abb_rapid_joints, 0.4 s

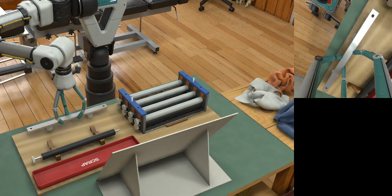R joints 88 81 -83 123 -93 89 -138, 393 -318 39, 0 0 -100, 100 0 0, 45, tips 0 -6 199, 34 23 199, -33 23 200. Torso joints 247. Base. Camera 1524 -677 958, -69 44 -58, 51 86 4
MoveAbsJ [87.7,81.2,-82.6,123.5,-93.0,88.8,-137.9], vmax, fine, tool0;
g_MoveTo 45.1;
Set_thumb [0.0,-5.9,199.0];
Set_index [33.5,22.7,199.3];
Set_middle [-33.5,22.7,199.7];
Set_torso [246.9];
Set_base [0.0,0.0,0.0];

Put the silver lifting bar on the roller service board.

MoveAbsJ [87.0,81.2,-82.8,123.5,-93.7,88.0,-137.9], vmax, fine, tool0;
g_MoveTo 47.0;
Set_thumb [0.0,20.9,186.5];
Set_index [33.6,3.3,197.0];
Set_middle [-34.5,4.1,197.7];
